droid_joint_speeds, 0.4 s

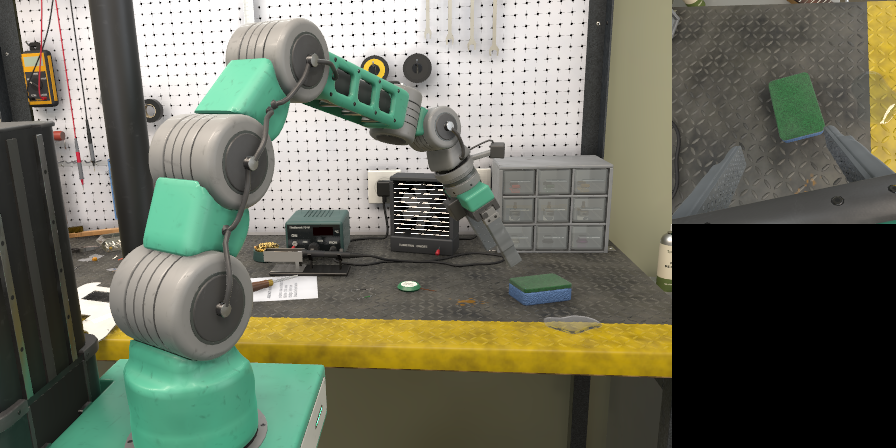R joints -62 23 13 78 26 39 23, 458 499 92, 47 17 -87, 32 -95 -2, 88. Torso joints 518. Camera 326 -598 422, -15 96 -24, 99 14 -4

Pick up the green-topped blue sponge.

[0.13, 0.05, -0.01, -0.06, -0.08, 0.01, -0.14, 0.20, 0.000]
